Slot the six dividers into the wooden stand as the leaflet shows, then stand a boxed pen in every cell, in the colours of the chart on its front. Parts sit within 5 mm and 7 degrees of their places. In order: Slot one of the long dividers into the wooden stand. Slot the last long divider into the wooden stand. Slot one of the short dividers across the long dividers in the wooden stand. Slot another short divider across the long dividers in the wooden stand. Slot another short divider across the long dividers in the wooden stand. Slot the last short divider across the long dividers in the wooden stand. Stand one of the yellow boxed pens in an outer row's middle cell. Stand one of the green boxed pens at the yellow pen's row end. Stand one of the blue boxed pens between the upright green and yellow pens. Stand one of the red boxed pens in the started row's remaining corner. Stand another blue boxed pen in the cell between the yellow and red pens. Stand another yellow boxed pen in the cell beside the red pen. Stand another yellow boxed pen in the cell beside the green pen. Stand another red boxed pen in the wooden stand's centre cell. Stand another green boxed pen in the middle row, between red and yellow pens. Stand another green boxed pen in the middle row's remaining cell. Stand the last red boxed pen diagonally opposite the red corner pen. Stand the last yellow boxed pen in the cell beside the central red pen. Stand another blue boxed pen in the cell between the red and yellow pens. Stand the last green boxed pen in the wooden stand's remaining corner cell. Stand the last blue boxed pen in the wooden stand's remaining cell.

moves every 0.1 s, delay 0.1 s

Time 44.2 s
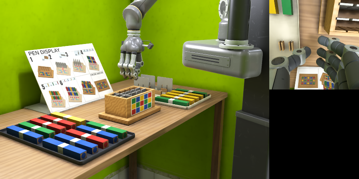C514 R497573622498600497442496419013t500481676i530517678m500517678r470517679e566438590

R509500551502500500500
R510500551
R510500551502501499500
R509500552
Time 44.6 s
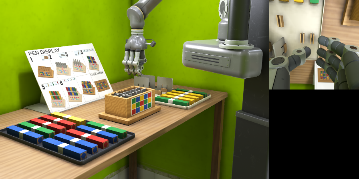C514 R501573642498600498442497418013t500481676i530517678m500517678r470517679e568447596

R508500551
R509502549
R508507542502500499500
R507512533
